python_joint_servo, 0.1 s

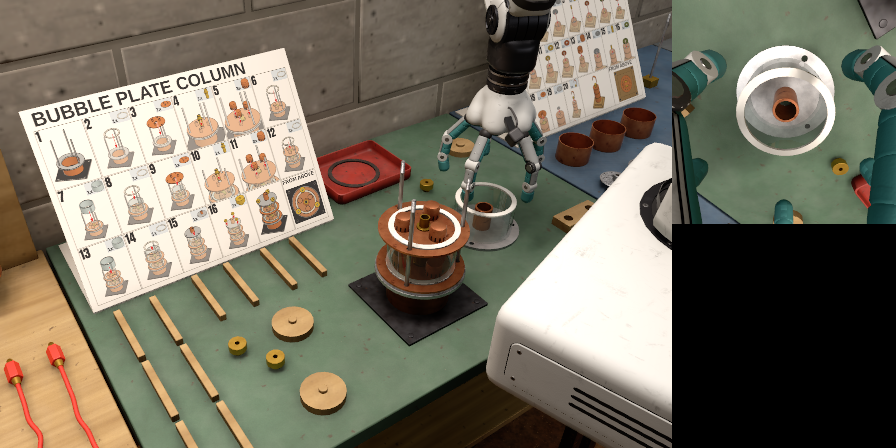R joints 41 39 114 0 27 -25, 417 -308 115, 0 0 -100, 96 -28 0, 136, tips 0 -76 147, 72 -23 147, 45 61 147, -45 61 147, -73 -23 147. Torso joints 813. Base. Camera 38 544 679, 51 -62 -60, -77 -64 0
arm.servo_j([0.714, 0.685, 1.986, 0.004, 0.472, -0.432])
arm.gripper.move(0.136)
arm.move_thumb(0.000, -0.076, 0.147)
arm.move_index(0.072, -0.023, 0.147)
arm.move_middle(0.045, 0.061, 0.147)
arm.move_ring(-0.045, 0.061, 0.147)
arm.move_little(-0.073, -0.023, 0.147)
torso.move(0.813)
base.move(0.000, 0.000, 0.000)

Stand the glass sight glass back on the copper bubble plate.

arm.servo_j([0.712, 0.711, 1.980, 0.003, 0.453, -0.426])
arm.gripper.move(0.130)
arm.move_thumb(0.000, -0.071, 0.147)
arm.move_index(0.068, -0.022, 0.147)
arm.move_middle(0.042, 0.058, 0.147)
arm.move_ring(-0.042, 0.058, 0.147)
arm.move_little(-0.069, -0.022, 0.147)
